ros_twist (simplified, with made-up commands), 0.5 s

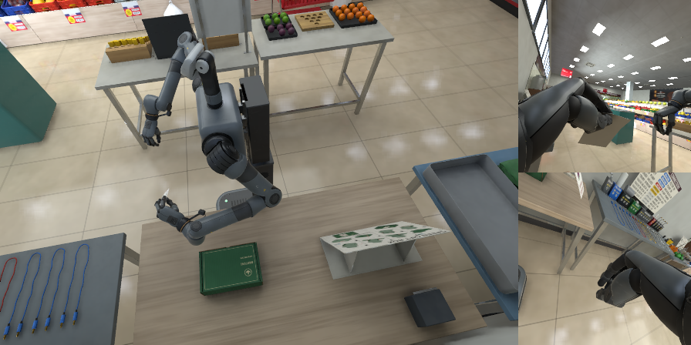R 422 -200 928, 0 0 -100, 58 82 0, 5, tips 17 36 124, 24 57 124, 6 58 125, -14 58 121. L 352 220 1002, 28 -91 -30, -73 0 -69, 0, tips 17 -39 123, 24 -51 125, 6 -53 124, -14 -42 57. Base. Camera 13 810 1975, -8 -55 -83, -98 20 -4

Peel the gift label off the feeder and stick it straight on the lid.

right_twist: {linear: {x: 0.000, y: 0.000, z: 0.000}, angular: {x: 0.00, y: 0.00, z: 0.00}}
right_gripper: {position: 0.005}
right_thumb: {thumb_x: 0.000, thumb_y: 0.000, thumb_z: 0.000}
right_index: {index_x: 0.000, index_y: 0.000, index_z: 0.000}
right_middle: {middle_x: 0.000, middle_y: 0.000, middle_z: 0.000}
right_ring: {ring_x: 0.000, ring_y: 0.000, ring_z: 0.000}
left_twist: {linear: {x: 0.000, y: 0.000, z: 0.000}, angular: {x: 0.00, y: 0.00, z: 0.00}}
left_gripper: {position: 0.000}
left_thumb: {thumb_x: 0.000, thumb_y: 0.000, thumb_z: 0.000}
left_index: {index_x: 0.000, index_y: 0.000, index_z: 0.000}
left_middle: {middle_x: 0.000, middle_y: 0.000, middle_z: 0.000}
left_ring: {ring_x: 0.000, ring_y: 0.000, ring_z: 0.000}
cmd_vel: {linear: {x: 0.109, y: 0.000}, angular: {z: 0.002}}
